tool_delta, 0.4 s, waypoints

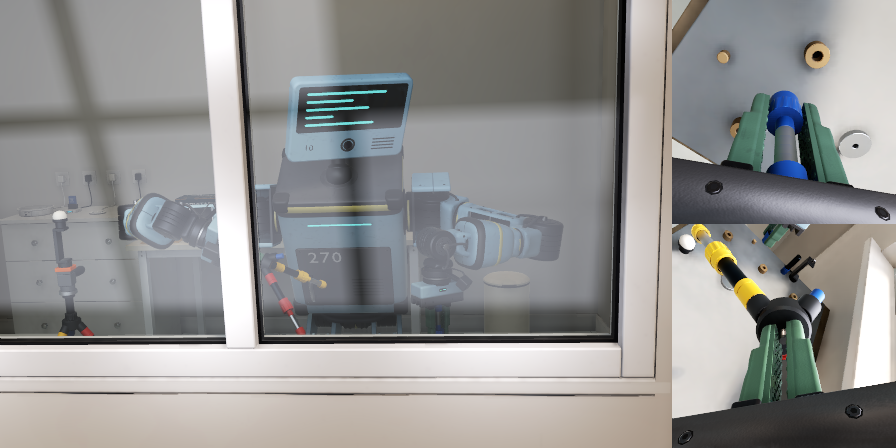R -191 348 1563, 89 44 -9, 31 -75 -59, 6. L 210 542 1575, 0 100 -1, -91 -1 -41, 23. Base. Camera 643, -1 17 98, 100 4 0

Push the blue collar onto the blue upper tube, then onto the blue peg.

R500501500500500500494 L589500478501501515477 B500500500
